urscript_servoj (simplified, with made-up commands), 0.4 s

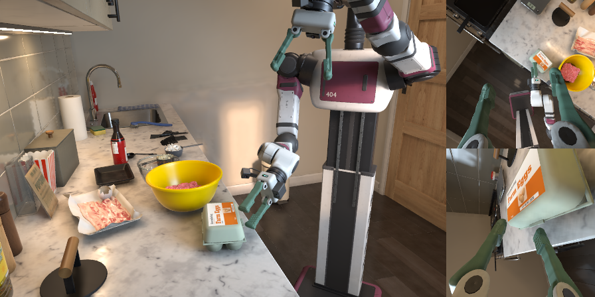R joints 21 -5 88 155 45 -68, 617 -129 66, 90 -15 -41, -40 7 -91, 52. L joints 105 9 33 -158 110 -149, 586 -17 436, 38 -11 -92, 8 -99 15, 100. Torso joints 857. Camera 1312 206 512, -82 -48 -32, -49 87 -3
right: servoj([0.3653, -0.0844, 1.5339, 2.7130, 0.7837, -1.1836])
right: rq_move(122)
left: servoj([1.8363, 0.1490, 0.5796, -2.7632, 1.9152, -2.5932])
left: rq_move(0)
set_torso([0.857])

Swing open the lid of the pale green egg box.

right: servoj([0.3816, -0.0497, 1.5205, 2.7457, 0.7869, -1.1804])
left: servoj([1.8366, 0.1490, 0.5786, -2.7631, 1.9150, -2.5931])
